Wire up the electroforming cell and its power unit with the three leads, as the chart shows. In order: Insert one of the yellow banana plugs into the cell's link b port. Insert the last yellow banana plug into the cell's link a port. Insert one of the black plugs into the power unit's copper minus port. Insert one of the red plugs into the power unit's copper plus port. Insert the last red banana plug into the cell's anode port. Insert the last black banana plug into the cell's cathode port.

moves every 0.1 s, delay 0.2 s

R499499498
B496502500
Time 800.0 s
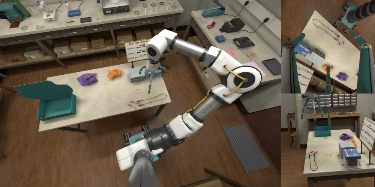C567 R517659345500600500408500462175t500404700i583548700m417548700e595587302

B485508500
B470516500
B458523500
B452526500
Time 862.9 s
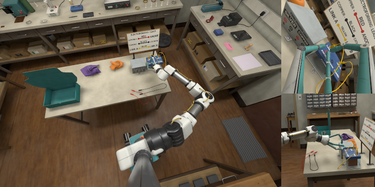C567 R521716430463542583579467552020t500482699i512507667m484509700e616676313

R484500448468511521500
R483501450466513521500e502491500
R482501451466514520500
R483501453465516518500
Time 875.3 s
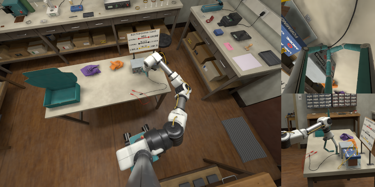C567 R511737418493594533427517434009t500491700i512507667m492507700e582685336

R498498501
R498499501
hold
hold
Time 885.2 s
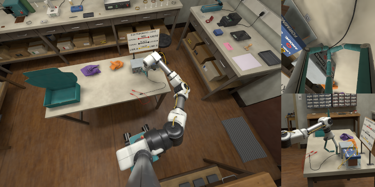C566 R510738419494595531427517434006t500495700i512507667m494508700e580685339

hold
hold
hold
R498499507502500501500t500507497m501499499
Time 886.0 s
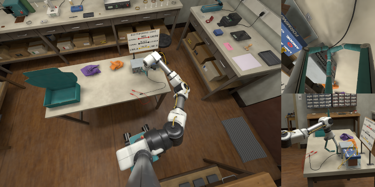C566 R510737421493594532426517435006t500497698i512507667m494510700e580685338

Rt500501502m503478498
hold
hold
R495499508
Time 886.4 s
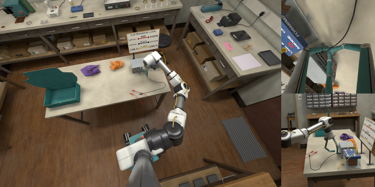C566 R510737421494595532426517434006t500496700i512507667m494508701e579685339

hold
Rt500488499m491505500
Rt500491498m488507500
Rt500491498m487506500
Rt500493500m493502500
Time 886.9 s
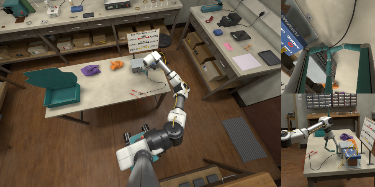C566 R509737422493594533426517435011t500490699i512507667m493510700e578685339

Rt500493502m501497499
Rt500497502m503496499
Rt500501501m503496499
hold
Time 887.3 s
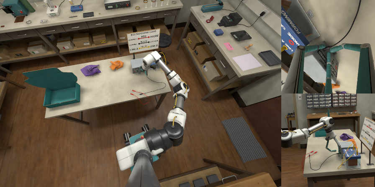C567 R509737422493594533426517434023t500480699i512507667m483512700e579685338

Rt500501500
hold
hold
R499492493
R498484486
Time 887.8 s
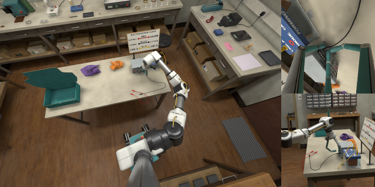C567 R509737422493594533426517434020t500482700i512507667m485509700e579685338

R494476472500498500500
R488471460500496500500
R481473448499490499500
R475476440498482499500
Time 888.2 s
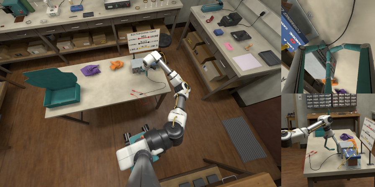C567 R508732415492594533427517433020t500482700i512507667m485509700e582684337

R471482436497476499500
R470487436497471499500
R469491437497468499500
R469494439498466500500
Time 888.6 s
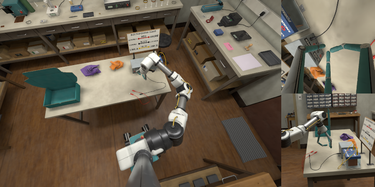C567 R499726397486595529443517419020t500482700i512507667m485509700e585683336

R469498441498465501500
R469501443499464501500
R472504449500465502500
R475506456501468502500
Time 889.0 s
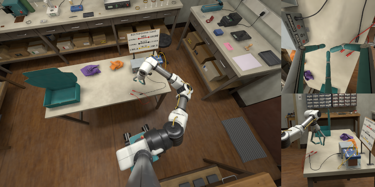C567 R490725379477595521476516404020t500482700i512507667m485509700e585684335

R481507466501473503500
R486508476501479502500
R492506485
R496503492500493501500
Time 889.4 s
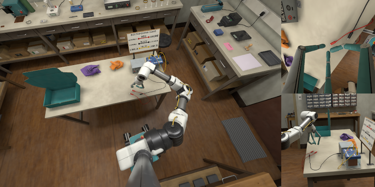C567 R483727367470594514506517402020t500482700i512507667m485509700e586687334

R498501496
hold
hold
R499499499
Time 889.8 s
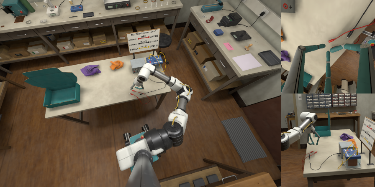C567 R482728365468594512512517402020t500482700i512507667m485509700e586688334

R499500499
R501509498
R502520498501501500500
R503533497
R503540497
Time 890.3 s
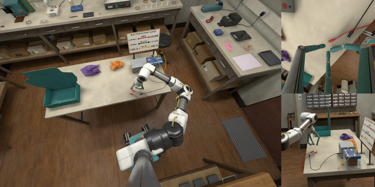C567 R482731365468594512511517402020t500482700i512507667m485509700e587688333

R502539498
R501534498
R500525499
R500517498
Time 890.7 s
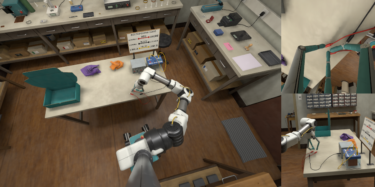C567 R483742365468594513511517402020t500482700i512507667m485509700e589692330

R499510499
hold
hold
hold
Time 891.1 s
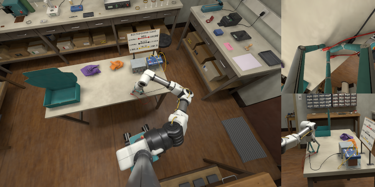C567 R483747364468594513511517402020t500482700i512507667m485509700e590694329

hold
Rt500509500m508495500
hold
hold
Rt500506499m506496499
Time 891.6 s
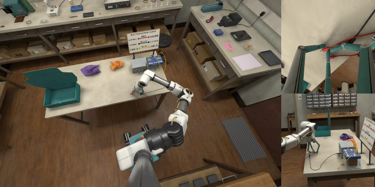C567 R483747364468594513511517402014t500487700i512507667m489507700e590694329

Rt500508498m509494497
Rt500510497m511491496
Rt500511496m513489494
Rt500511495m515487493
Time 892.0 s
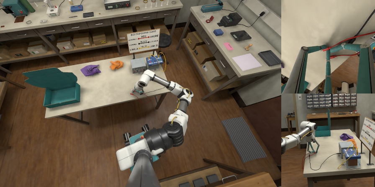C567 R483747365468594513511517402011t500490700i512507667m490507701e590694329

Rt500512495m514486493
Rt500512495m514485493
hold
hold
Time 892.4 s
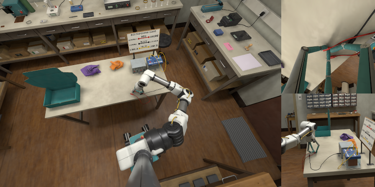C567 R483747365468594513511517402010t500491699i512507667m490507701e590694329

R501491500
R502481503500501499500
R505470510501506497500
R509465518501512495500
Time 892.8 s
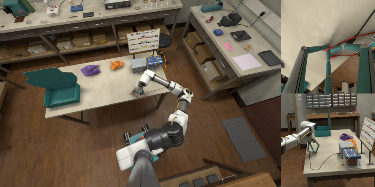C567 R483746365468594513511517402009t500492699i512507667m491508701e590693329

R512466527502520491500
R516471535503526489500
R517478540504531488500
R519484544506533488500
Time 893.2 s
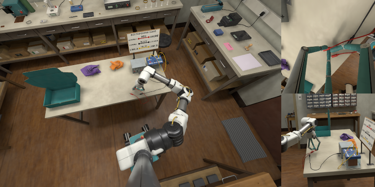C567 R486737371475595518499518402009t500492699i512507667m491508701e585689334

R519490545508534488500
R519495547510534488500
R518500548511534489500
R516503549512532490500e474489513
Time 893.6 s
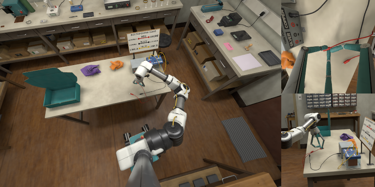C567 R493733385495596528469525408009t500492699i512507667m491508701e577685339

R514506549512529492500e477482514
R512508546512524493500e480478513
R509509540509517495500e484482510
R506509533506510497500
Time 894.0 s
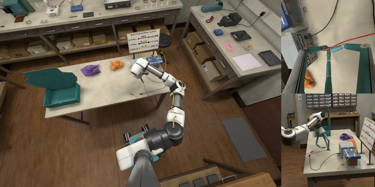C567 R500734401516592537444539427009t500492699i512507667m491508701e570681343

R503506521
R501503511
hold
R500499500501500500500
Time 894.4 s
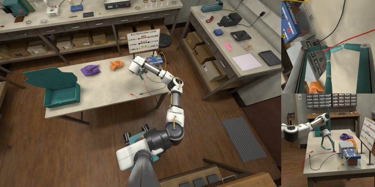C567 R502737411524588540437545437009t500492699i512507667m491508701e566678344

hold
hold
R499499502
R498500506501500500500
R497500508
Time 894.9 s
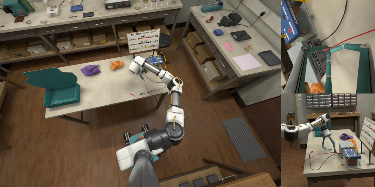C567 R502737412524588541437546437009t500492699i512507667m491508701e566678344

R497499509
R498499507
R498498506
R498498505
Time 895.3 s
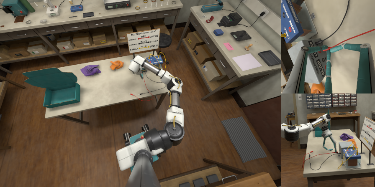C567 R502737415524588541437546437009t500492699i512507667m491508701e565678345

R499498504
R499498503
R499498501
hold
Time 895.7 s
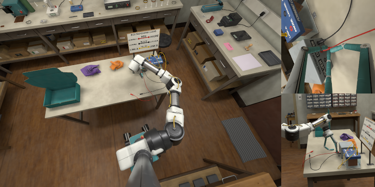C567 R502737417524588541437546438009t500493698i512507667m491509701e564678345

hold
R499498501
R499498503
hold
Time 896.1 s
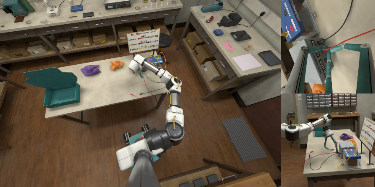C567 R502737417524588541437546437009t500493698i512507667m492509701e564678345

hold
hold
hold
R501500501503498501500
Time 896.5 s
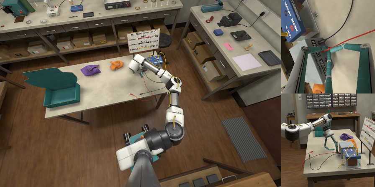C567 R501737418524588541437546437009t500494698i512507667m492510701e563678345

R502501500506495501500
R503502500508493502500
R502502499509493502500
hold
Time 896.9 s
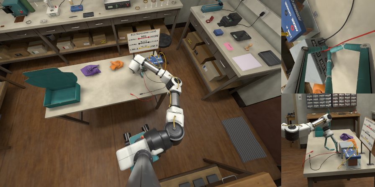C567 R502737418522587545439548437009t500494698i512507667m492510701e566679345

R500501500504497501500
hold
hold
hold
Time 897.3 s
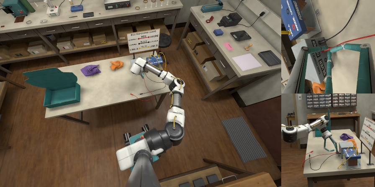C567 R502738418518584551441551437009t500494698i512507667m492511701e570679343

R498497502497501499500
R498496502494502498500
R497494503491503498500
R496494504490504498500
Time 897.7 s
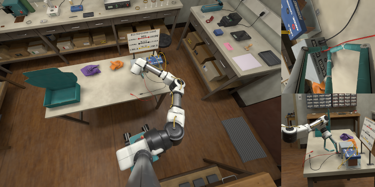C567 R502738418519585550441550437009t500494698i512507667m492511701e569679344

R496494504490504498500
R496495504490504498500
R497495503493503498500
hold
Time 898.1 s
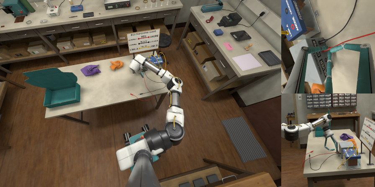C567 R502737418523589540440545434009t500494698i512507667m493511701e562677346

hold
hold
hold
R499499499502500501500
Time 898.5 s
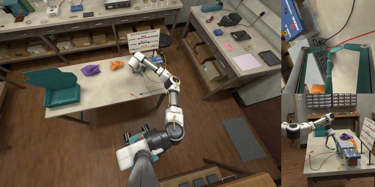C567 R502736419525590535439543433009t500494698i512507667m492510701e560676346

R499500498504501501500
R499501498506501502500
R499501497507501502500
R499501498
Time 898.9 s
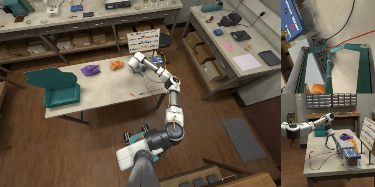C567 R501737418524590537438544435009t500494698i512507667m492510701e561677346

hold
hold
R499499499501500500500
hold
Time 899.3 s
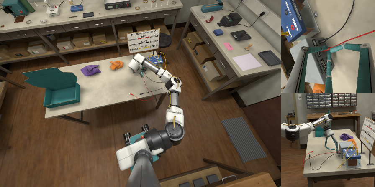C567 R501737418523588541437546437009t500494698i512507667m492510701e563678345

hold
Rt500492500m497502500
Rt500492499m496503500
Rt500492498m494504500
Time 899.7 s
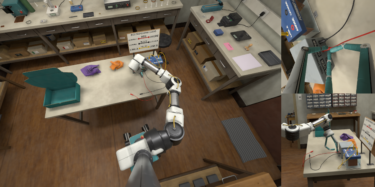C567 R501737418523588541437546437010t500492698i512507667m492510701e563678345

Rt500495500m496501500
Rt500498502m499497499
Rt500500503m500495499
hold
hold
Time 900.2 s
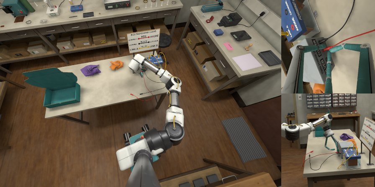C567 R501737418523588542437546437018t500484698i512507667m487511700e563678345

Rm500499500
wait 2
R501500496
R501501493
R502502490
R502502489
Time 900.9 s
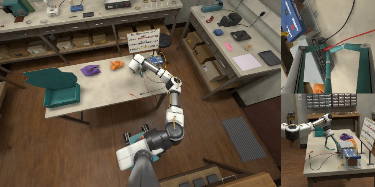C567 R501737418523588542437546437017t500484699i512507667m487508700e564678345

R501501491499500499500
hold
hold
R500499498500500500500
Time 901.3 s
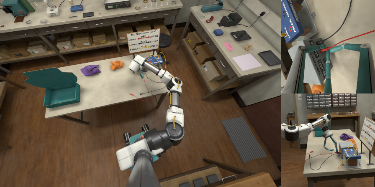C567 R502738415523588541437546437017t500484699i512507667m487508700e565678345

hold
hold
Rt500509500m508495500
hold
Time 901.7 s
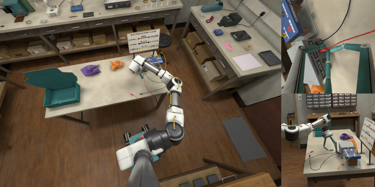C567 R502738415524588541437546437017t500484699i512507667m487508700e565679345

hold
Rt500509499m510493497
Rt500512498m514489495
Rt500515497m517486493
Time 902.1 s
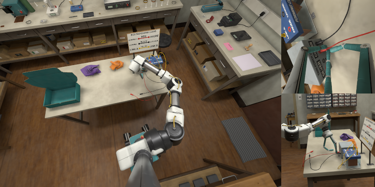C567 R502738415523588541437546437011t500490700i512507667m490507701e565679345

Rt500516495m517483491
Rt500516493m517481490
Rt500513493m515479490
hold
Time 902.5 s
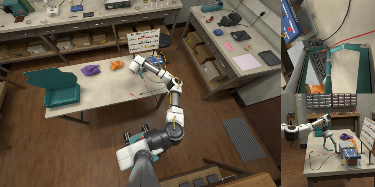C567 R502738415524588541437546437006t500495701i512507667m494507701e565679345

hold
hold
R499498502
R498498505
R497497507
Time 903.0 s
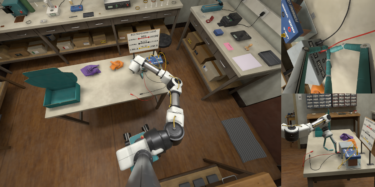C567 R502738415524588541437546437006t500494699i512507667m494506700e565679345

R496496509t500499501m500495499
R495496511m500492498
R494496512t500497502m500487497
Rt500495502m501482496
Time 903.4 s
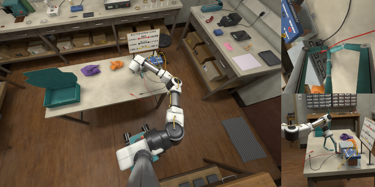C566 R502738417524588540437546437006t500495699i512507667m494508700e563678346

Rt500494502m503478495
Rt500501500m500480497
hold
R501498503
